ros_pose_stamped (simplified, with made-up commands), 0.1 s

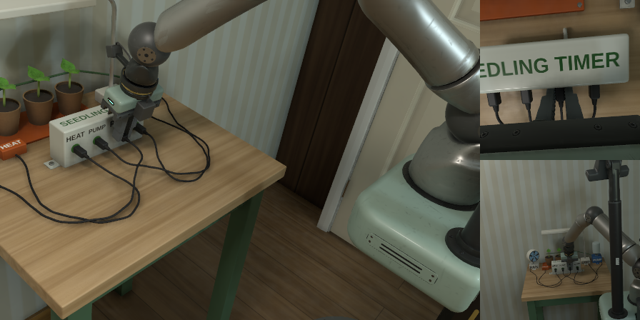R 586 354 829, 26 1 -97, 3 -100 0, 13. Camera -86 917 1390, 46 -69 -56, -74 -64 18
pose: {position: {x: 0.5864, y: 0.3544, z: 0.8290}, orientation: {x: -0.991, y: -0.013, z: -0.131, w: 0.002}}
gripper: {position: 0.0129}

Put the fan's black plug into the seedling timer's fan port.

pose: {position: {x: 0.5851, y: 0.3542, z: 0.8293}, orientation: {x: -0.991, y: -0.013, z: -0.130, w: 0.002}}
gripper: {position: 0.0249}
